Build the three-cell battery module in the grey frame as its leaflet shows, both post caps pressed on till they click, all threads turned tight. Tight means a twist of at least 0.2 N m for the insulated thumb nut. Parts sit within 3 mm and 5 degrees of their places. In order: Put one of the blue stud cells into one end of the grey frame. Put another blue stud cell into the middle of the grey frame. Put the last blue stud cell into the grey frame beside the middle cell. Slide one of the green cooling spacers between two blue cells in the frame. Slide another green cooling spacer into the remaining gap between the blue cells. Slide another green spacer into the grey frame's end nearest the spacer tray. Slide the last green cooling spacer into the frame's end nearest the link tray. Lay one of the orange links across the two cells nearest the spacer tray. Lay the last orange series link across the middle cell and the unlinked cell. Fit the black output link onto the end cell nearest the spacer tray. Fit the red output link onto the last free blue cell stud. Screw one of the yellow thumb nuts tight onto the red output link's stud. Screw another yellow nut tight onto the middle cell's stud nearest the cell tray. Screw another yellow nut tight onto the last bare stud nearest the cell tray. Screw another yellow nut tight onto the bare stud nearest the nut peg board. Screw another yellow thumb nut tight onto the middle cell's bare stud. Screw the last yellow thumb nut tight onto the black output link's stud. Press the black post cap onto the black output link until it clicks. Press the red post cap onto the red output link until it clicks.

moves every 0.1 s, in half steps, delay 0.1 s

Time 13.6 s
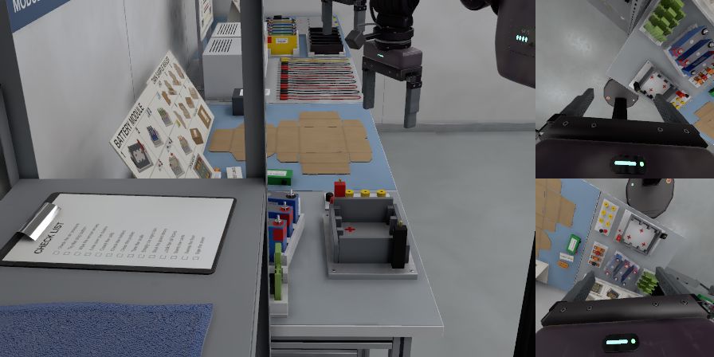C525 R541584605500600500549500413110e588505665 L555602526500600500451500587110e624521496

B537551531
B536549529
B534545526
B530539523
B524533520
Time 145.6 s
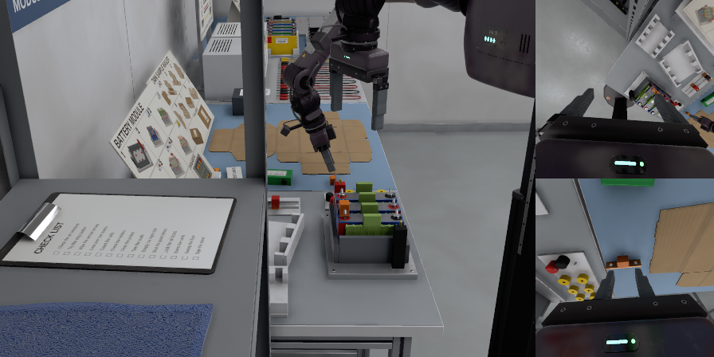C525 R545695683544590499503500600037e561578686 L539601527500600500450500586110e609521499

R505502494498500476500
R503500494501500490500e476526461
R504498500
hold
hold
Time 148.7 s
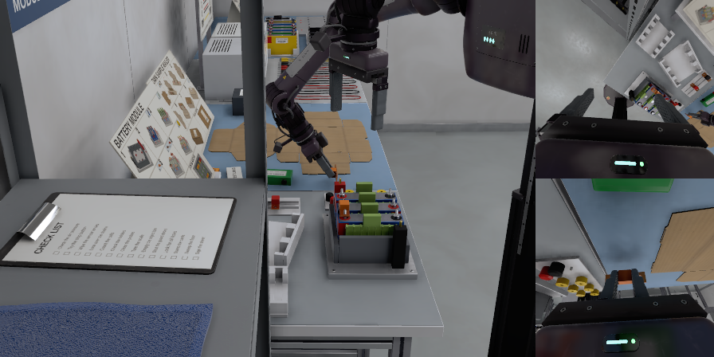C525 R544697682551586499503500600024e557579682 L539601527500600500450500586110e609521498

R478470478500498544500
R465476466499498548500
R461482464499498550500
R463486464499498550500
R467490465499496548500
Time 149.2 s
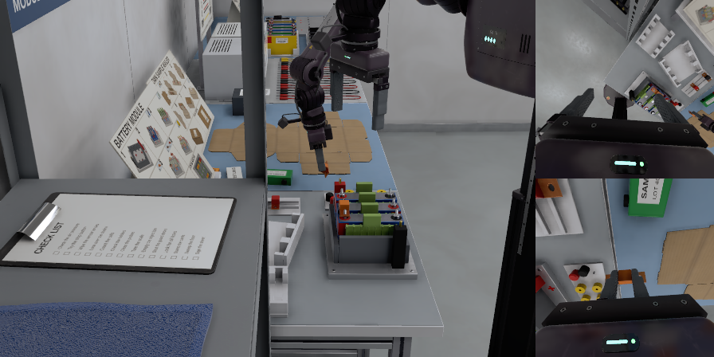C525 R535692674507600500501500600024e568560694 L540601527500600500450500586110e609521499

R467492463499496546500
R468494459499496546500
R468494457499496546500
R468496457500496544500
R466498454500496544500
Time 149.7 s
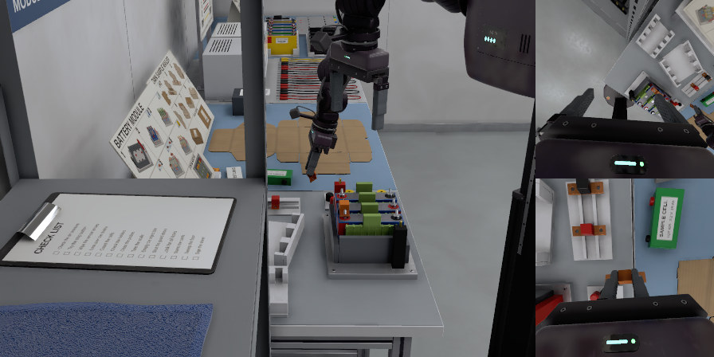C525 R526690664468595499498500600024e570557696 L540601527500600500450500586110e609521499

R466502454498494544500
R470506457498494544500
R468516459498496542500
R470526459498496540500e471592463
R474530461500496536500
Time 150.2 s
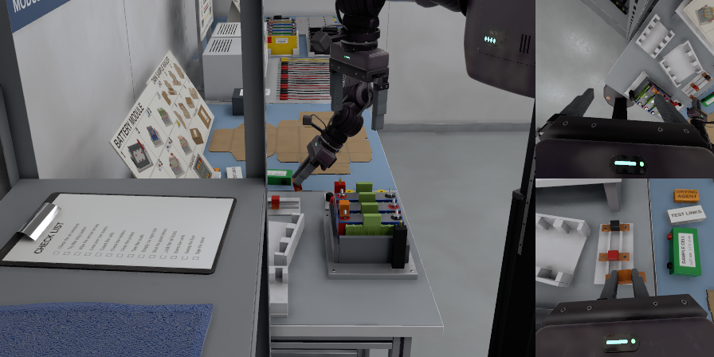C525 R516692652434575496495501600024e566569692 L540601527500600500450500586110e609521499

R477526464499496530500
R490522477500496518500
R497514488501498510500
R501512494
R502512496
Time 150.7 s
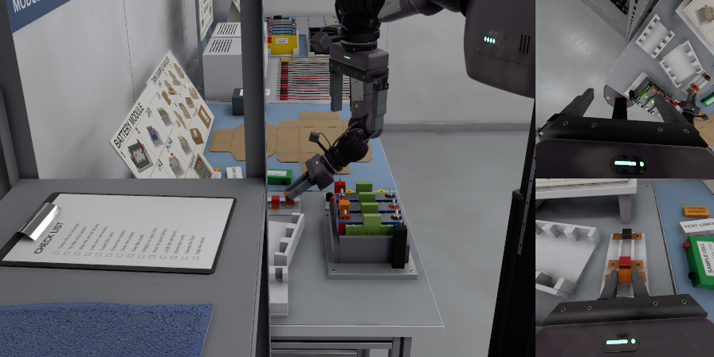C525 R512698646421561494492500600024e563587684 L539601527500600500450500586110e609521499

R502510500
R502506498
R502502498
hold
R504500500
hold
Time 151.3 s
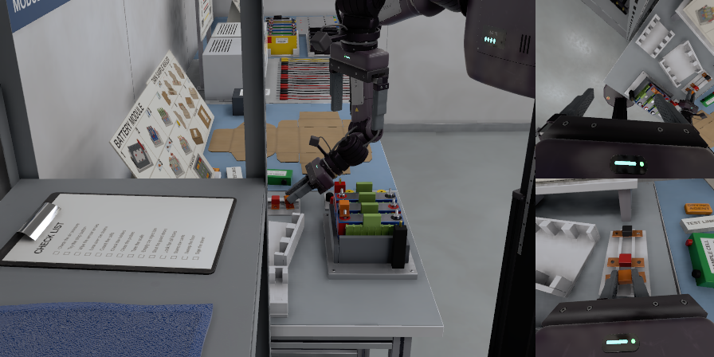C525 R511701646420560494492500600024e563589682 L540601527500600500450500586110e609521499

hold
R502502500500500500511
hold
hold
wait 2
R502498498
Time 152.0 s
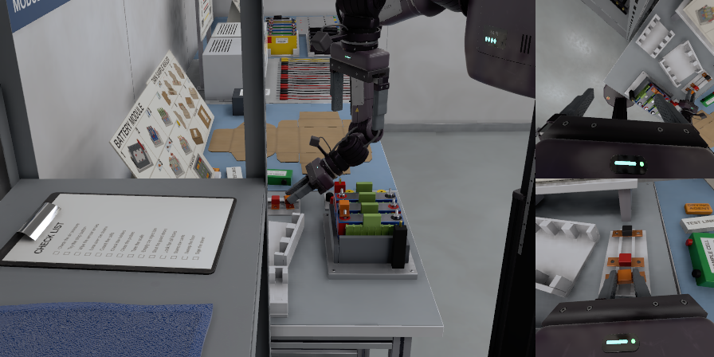C525 R511701646420560494492500600035e563590682 L540601527500600500450500586110e609521499

R504494498
R504492498500500498500
R502486500501500490500
R500478500502500478500
R500474498501500468500
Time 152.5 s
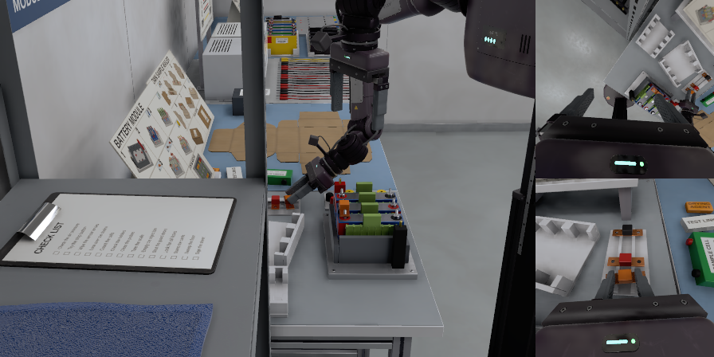C525 R511699646424565494492500600035e562583685 L540601527500600500450500586110e609521499

R502472498502500458500
R504474498503498450500
R504476498505498446500
R506480501505500446500
R506482503505500444500
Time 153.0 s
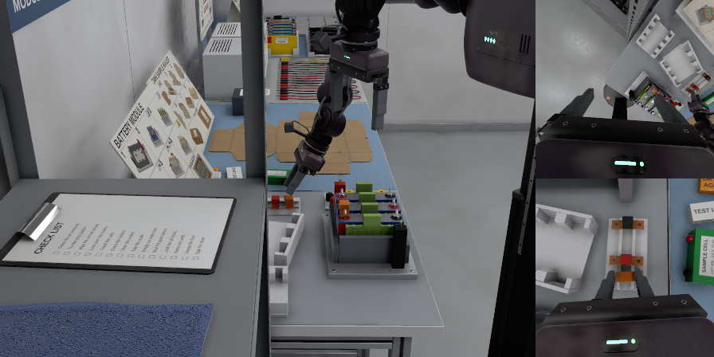C525 R511693645458591496491500600035e563569690 L540601527500600500450500586110e609521499

R506486503505500446500
R504490500504502454500
R504494498504502464500
R506496497502500478500
R504498498501500490500
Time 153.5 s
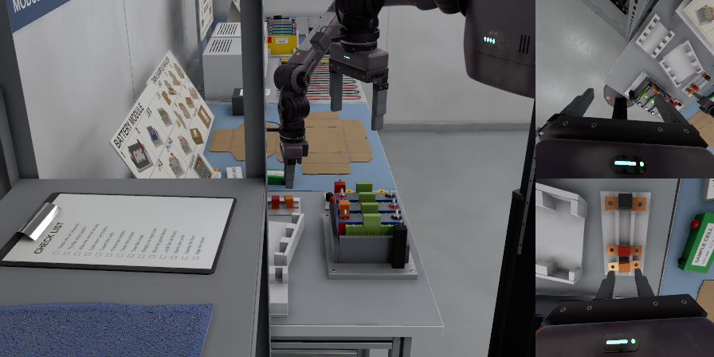C525 R512690646496600500492500600035e557572685 L539601527500600500450500586110e609521499

hold
hold
R504498498
hold
hold
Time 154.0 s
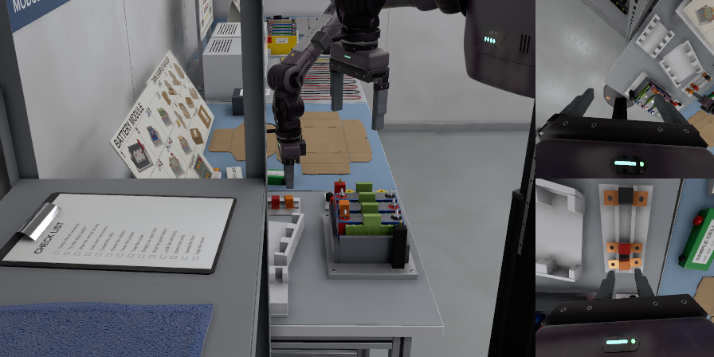C525 R512690646500600500492500600035e556573683 L540601527500600500450500586110e609521499

R502504500
R502510500
R504524498
R504536498
R502542498500500502500
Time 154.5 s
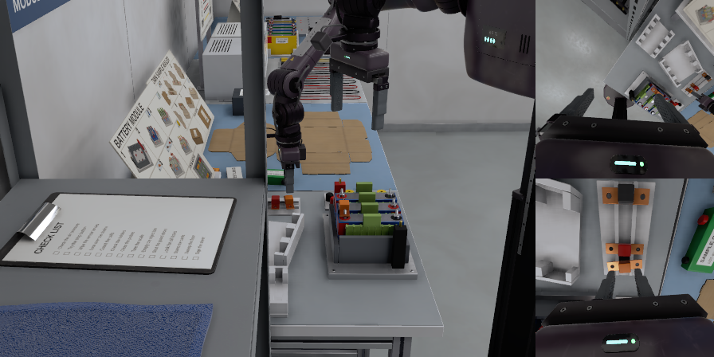C525 R512695646501600500492500600035e556575682 L540601527500600500450500586110e609521499

R502540498
R502528500
R504514500
hold
hold
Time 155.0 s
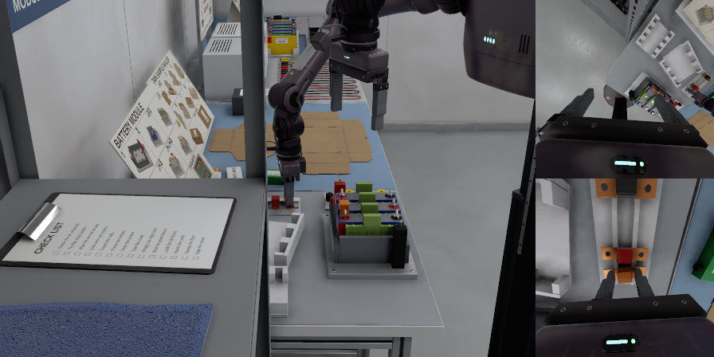C525 R512703646500600500492500600035e554580679 L539601527500600500450500586110e609521499

R502498498500500500479
hold
hold
R502498500
hold
hold
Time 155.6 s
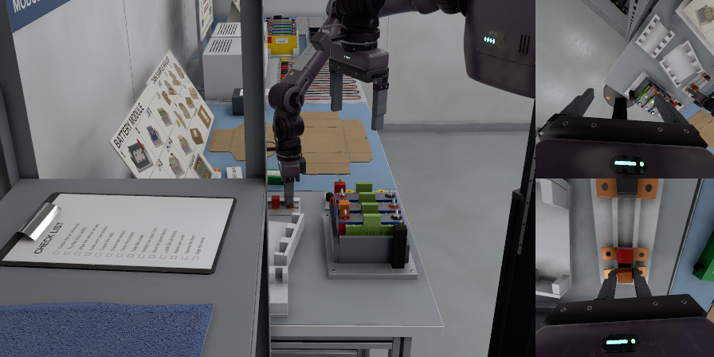C525 R512703645500600500492500600025e554580679 L539601527500600500450500586110e609521499

hold
hold
R504492500
R504482498
R507458495
R515432489
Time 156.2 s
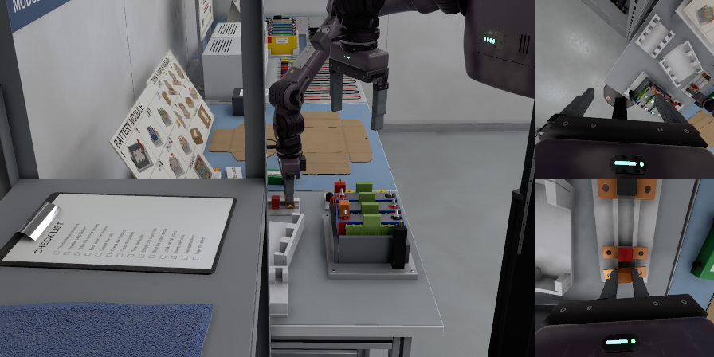C525 R513700645500600500492500600024e554579679 L539601527500600500450500586110e609521499

R539408472500502500500
R563396454
R585400436500504500500
R600416423500506498500
R606444418500506498500
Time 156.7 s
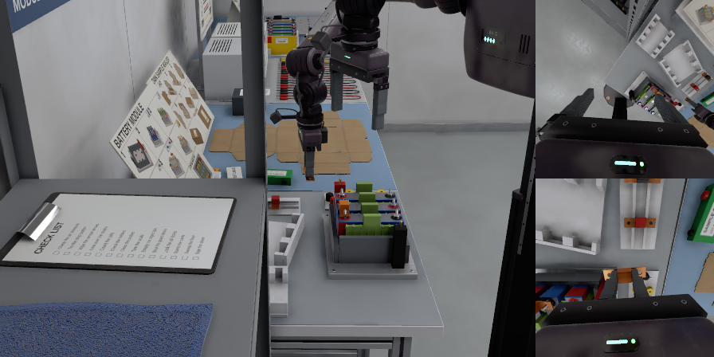C525 R528675633499600500495500600024e560568688 L540601527500600500450500586110e609521498

R607470416
R609488416500504498500e465534462
R608498418500506500500e457544448
R604498420500506500500
R600498425500506500500
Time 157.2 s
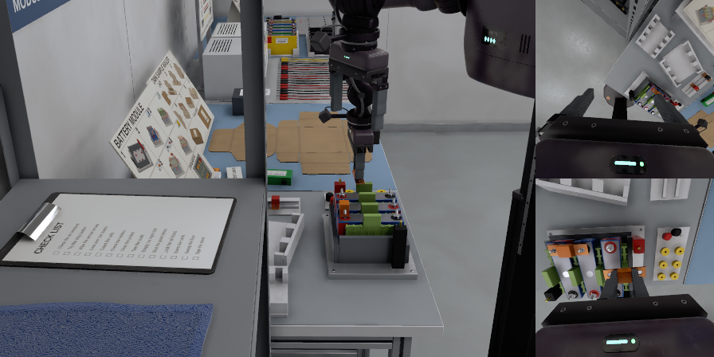C525 R560669609500600500500500600024e552577678 L539601527500600500450500586110e609521499

R580502440e459546424
R556504457500502500500e464522434
R530506479e478504460
R513506493e490498481
R504504498e495498493
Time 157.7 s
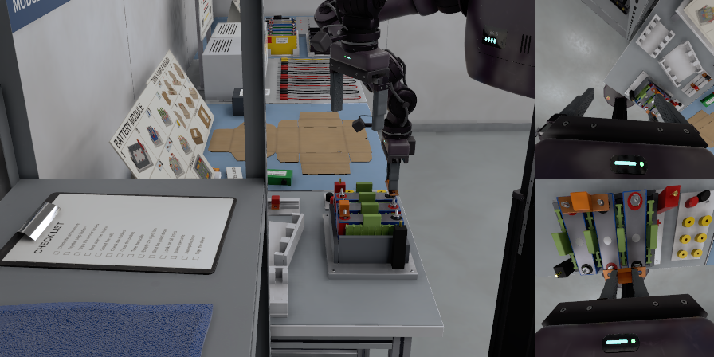C525 R573671599500600500502500600024e545583664 L540601527500600500450500586110e609521499

hold
hold
hold
hold
hold
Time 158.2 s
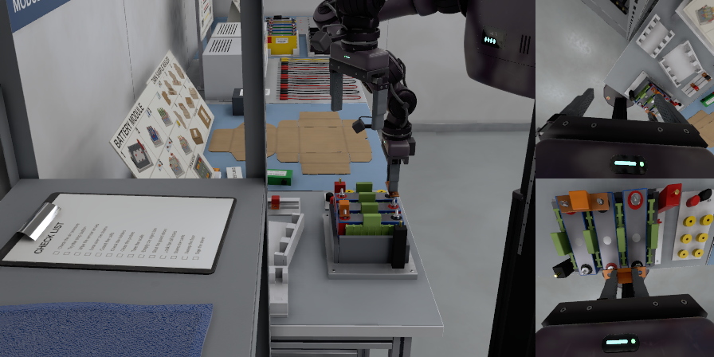C525 R573671599500600500502500600024e544583663 L540601527500600500450500586110e609521499

hold
R502500500
hold
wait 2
R504502498
R504504498
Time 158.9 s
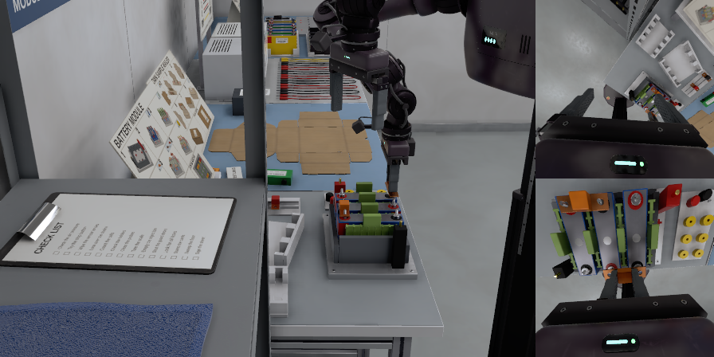C525 R573671599500600500502500600024e544583663 L540601527500600500450500586110e609521499

R504506498500502500500
R502508500
R502510500500500500500
R502512500
R504512498
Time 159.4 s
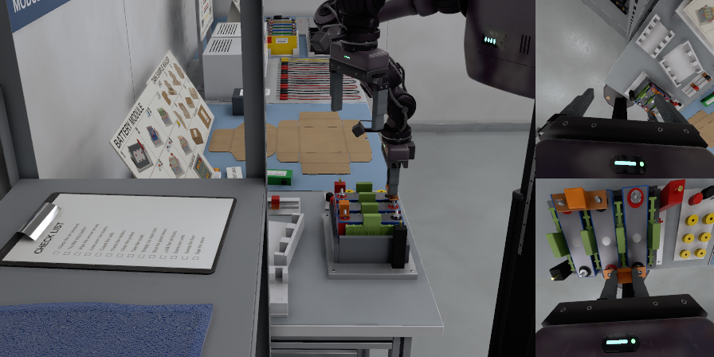C525 R573674599500600500503500600024e545584663 L540601527500600500450500586110e609521499

R504510498
R502508498
R502506500
hold
hold
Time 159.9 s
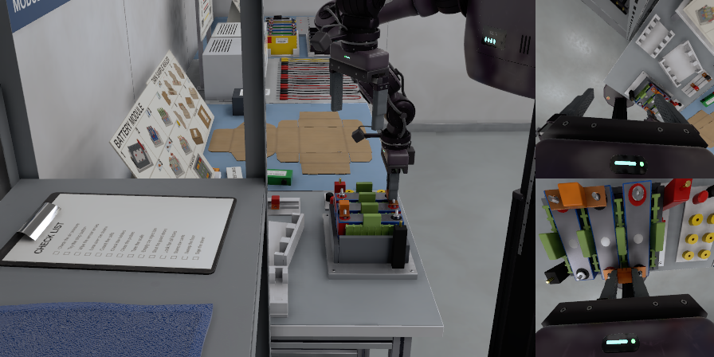C525 R573677598500600500503500600024e545585663 L540601527500600500450500586110e609521499

hold
R502500500500500500510
R502500500500500500504
R502496500
R502486500
R500472500500502500500
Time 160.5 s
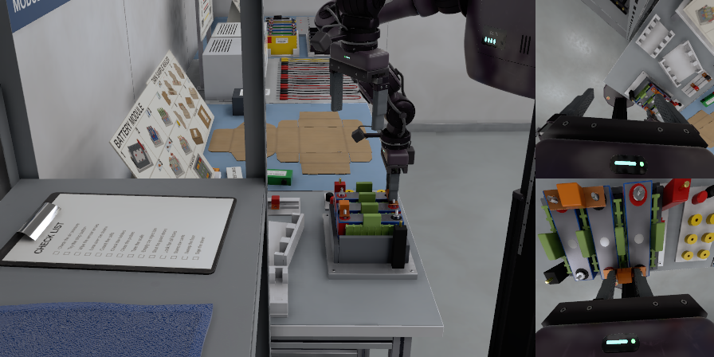C525 R573677599500600500503500600032e545585663 L540601527500600500450500586110e609521499

R496458502500508500500
R481466512500526500500
R455482524500548500500
R432494536500570500500
R415500546502588500500
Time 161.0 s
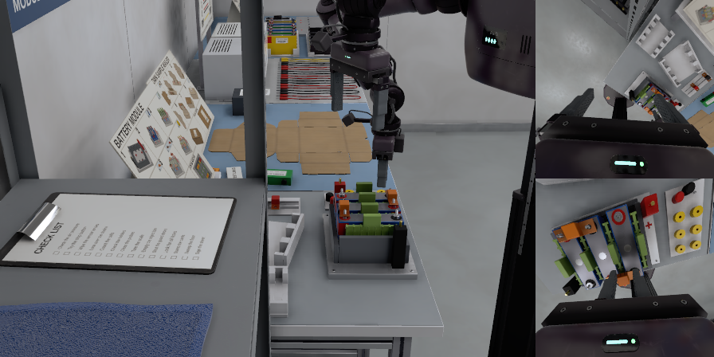C525 R565669602500600500530500595028e546580669 L540601527500600500450500586110e609521499

R407500551502598500507
R405498551500602500500
R405498551500602502500
R403498551500602502500
R403498551500602500500e503482506
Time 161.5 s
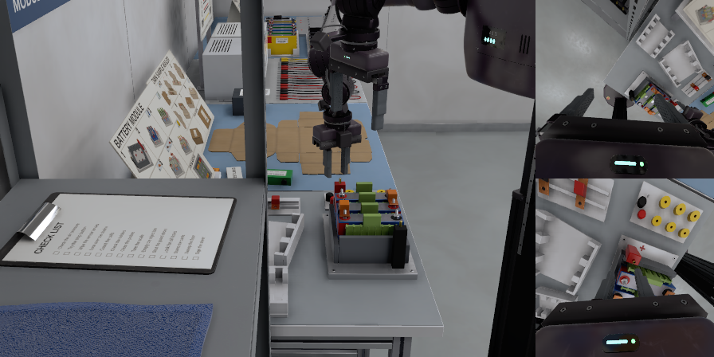C525 R535670618500600500598500520035e555571683 L540601527500600500450500586110e609521499

R402498553500602500500
R403498551502602502500
R404500553502602500500
R405504551500600500500
R403514551500600502500
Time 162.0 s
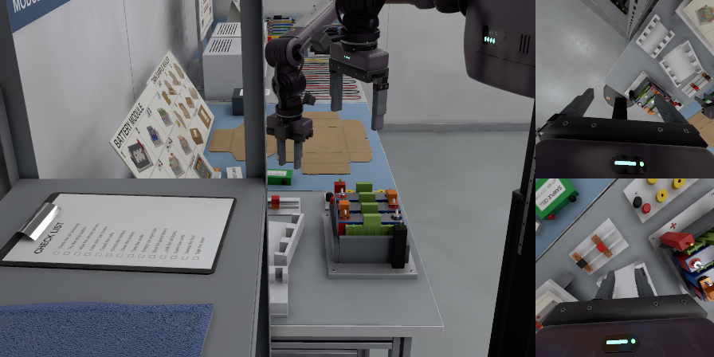C525 R510670631501600500577499436035e554569682 L539601527500600500450500586110e609521499

R407534549502600502500
R413556548502594500500
R424564541500582500500
R443560531502562502500
R464544519502540502500
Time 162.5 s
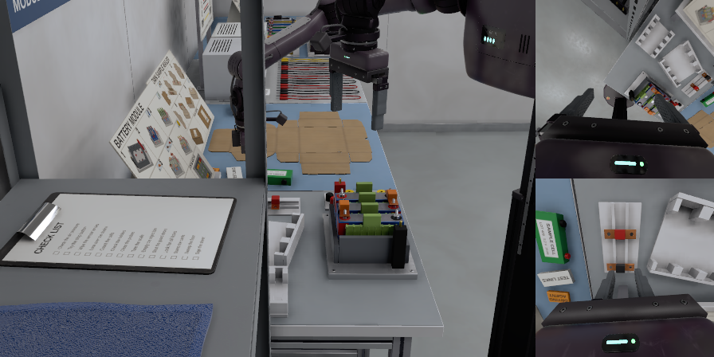C525 R485683644501600499500499400035e547578671 L539601527500600500450500586110e609521499

R487522509502518502500
R500506502500506502500
hold
hold
hold
